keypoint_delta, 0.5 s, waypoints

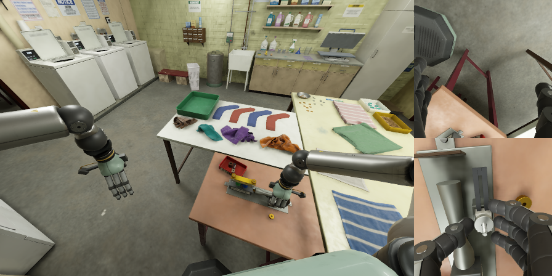R 354 736 306, -2 100 -5, -33 -6 -94, 23, tips 0 -20 145, 23 15 146, 0 21 147, -23 16 146. L -351 524 308, 0 100 1, -41 -1 91, 126, tips 0 76 145, 23 -74 147, 0 -74 147, -23 -74 147. Base. Camera 1656, 0 69 73, 100 0 0

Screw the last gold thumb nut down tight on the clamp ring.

R497460491501500514500499486t500493500i500511501m500506500r500509501 L500500500 B500500500
